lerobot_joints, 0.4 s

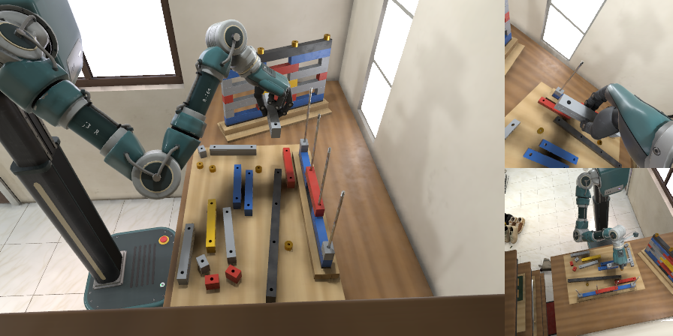R joints 42 22 -29 110 19 -106 40, 574 -116 270, -1 0 -100, 99 -14 -1, 17, tips 14 30 124, 24 61 126, 6 62 125, -10 43 56, -22 42 51. Torso joints 769. Base. Camera 417 -797 743, 11 71 -70, 99 -17 -2
{"j1.pos": 42.2, "j2.pos": 22.2, "j3.pos": -28.7, "j4.pos": 110.1, "j5.pos": 18.6, "j6.pos": -106.2, "j7.pos": 39.7, "grip.pos": 17, "thumb_x.pos": 14.3, "thumb_y.pos": 29.9, "thumb_z.pos": 124.3, "index_x.pos": 24.5, "index_y.pos": 60.9, "index_z.pos": 126.3, "middle_x.pos": 6.0, "middle_y.pos": 62.5, "middle_z.pos": 125.4, "ring_x.pos": -10.5, "ring_y.pos": 43.0, "ring_z.pos": 55.7, "little_x.pos": -22.2, "little_y.pos": 42.0, "little_z.pos": 50.9, "t1.pos": 769.3, "forward.pos": 0.0, "left.pos": 0.0, "turn_left.pos": 0.0}

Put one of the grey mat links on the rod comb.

{"j1.pos": 56.1, "j2.pos": 16.4, "j3.pos": -29.2, "j4.pos": 92.0, "j5.pos": 19.2, "j6.pos": -103.5, "j7.pos": 34.8, "grip.pos": 2, "thumb_x.pos": 17.3, "thumb_y.pos": 48.2, "thumb_z.pos": 118.3, "index_x.pos": 22.3, "index_y.pos": 49.3, "index_z.pos": 122.4, "middle_x.pos": 5.5, "middle_y.pos": 54.5, "middle_z.pos": 122.2, "ring_x.pos": -10.3, "ring_y.pos": 42.4, "ring_z.pos": 55.8, "little_x.pos": -21.6, "little_y.pos": 41.6, "little_z.pos": 51.2, "t1.pos": 769.2, "forward.pos": 0.1, "left.pos": 0.1, "turn_left.pos": 0.0}
